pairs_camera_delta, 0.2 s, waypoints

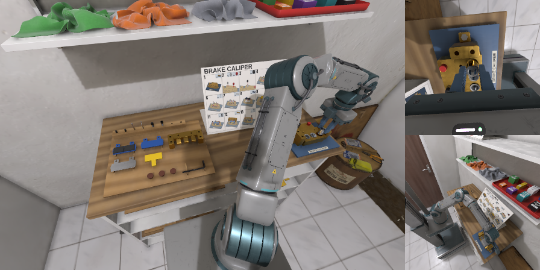R 528 -31 730, 0 66 75, 26 72 -64, 24. Base. Head -15 49. Camera 611, 0 -66 -75

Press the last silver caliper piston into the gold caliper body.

position x=+0 y=+3 z=+3 rotation rx=+0.0 ry=-0.4 rz=+0.3 grip=-23 | base forward=+0 left=+0 turn_left=+0.0 | head pan=+0.1 tilt=+0.0
